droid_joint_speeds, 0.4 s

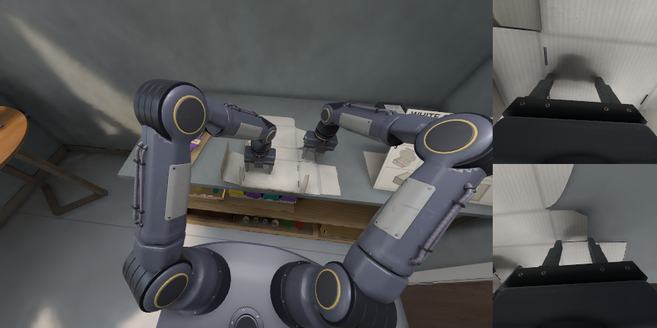R joints 10 43 18 83 -33 61 22, 541 -204 35, 0 6 -100, -2 -100 -6, 50. L joints -30 48 -6 93 -18 50 39, 461 9 15, 0 0 -100, -1 -100 0, 82. Torso joints 412. Base. Head 7 54. Camera 43 8 636, 58 7 -81, 12 -99 0

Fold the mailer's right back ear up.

[0.03, 0.07, 0.00, -0.16, 0.03, 0.05, -0.10, 0.54, 0.00, 0.00, 0.00, 0.00, 0.00, 0.00, 0.00, 0.26, 0.000, 0.000, 0.000, 0.000, 0.00, 0.00]
